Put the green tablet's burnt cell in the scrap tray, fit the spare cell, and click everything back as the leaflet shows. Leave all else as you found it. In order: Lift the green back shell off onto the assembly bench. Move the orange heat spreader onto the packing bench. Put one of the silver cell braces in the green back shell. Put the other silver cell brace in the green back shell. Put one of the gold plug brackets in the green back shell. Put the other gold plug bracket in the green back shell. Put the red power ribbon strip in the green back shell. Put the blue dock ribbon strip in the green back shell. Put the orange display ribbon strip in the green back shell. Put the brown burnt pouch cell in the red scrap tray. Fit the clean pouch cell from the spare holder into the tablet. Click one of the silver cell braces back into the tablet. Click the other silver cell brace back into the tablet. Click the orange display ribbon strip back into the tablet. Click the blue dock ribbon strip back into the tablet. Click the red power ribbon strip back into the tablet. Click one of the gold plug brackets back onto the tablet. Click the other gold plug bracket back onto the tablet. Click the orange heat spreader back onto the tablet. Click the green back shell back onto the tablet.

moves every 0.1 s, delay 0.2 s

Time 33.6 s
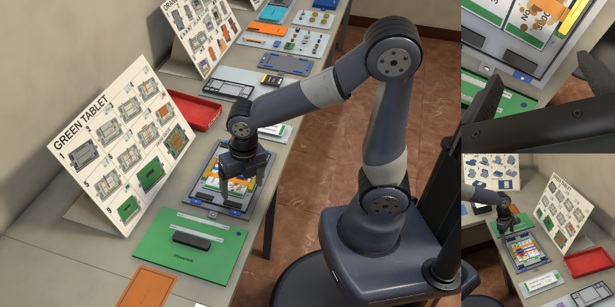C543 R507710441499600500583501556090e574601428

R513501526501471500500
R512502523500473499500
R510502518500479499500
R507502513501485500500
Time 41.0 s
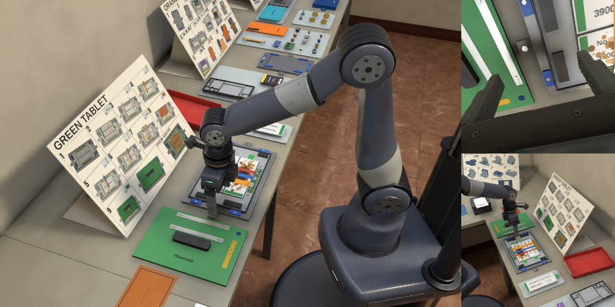C543 R490710437500600499533501594090e559605428

R490501549
R490501548
R491502544
R493502536
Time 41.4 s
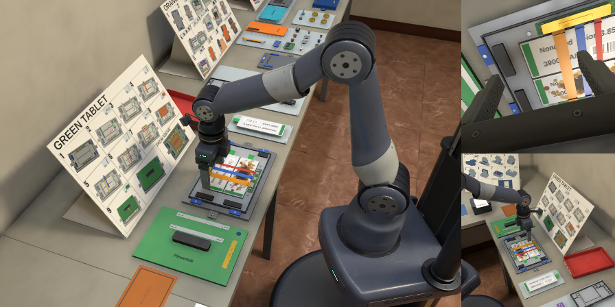C543 R485710458500600499533500594090e553608436

R495502525
R497501512
R500500504
hold
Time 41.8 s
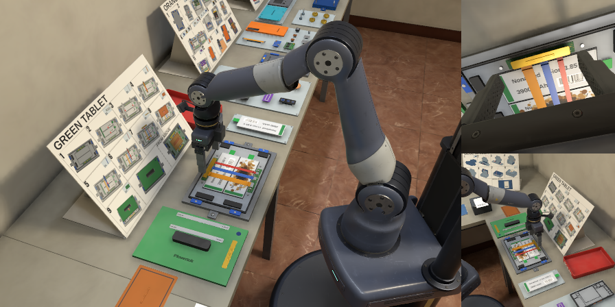C543 R482711469500600500533500594090e550611441

hold
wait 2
R500500499
hold
hold
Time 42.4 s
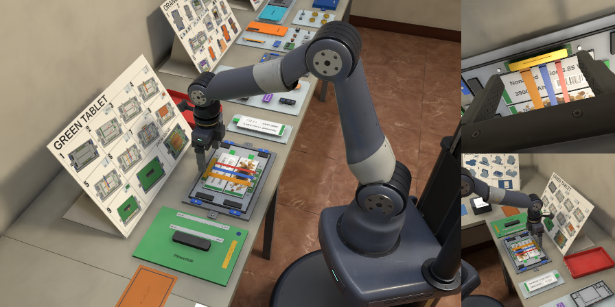C543 R483711469500600500533500594090e550610441

hold
R501509499500501500500
R501519499
R501519499
R501513500
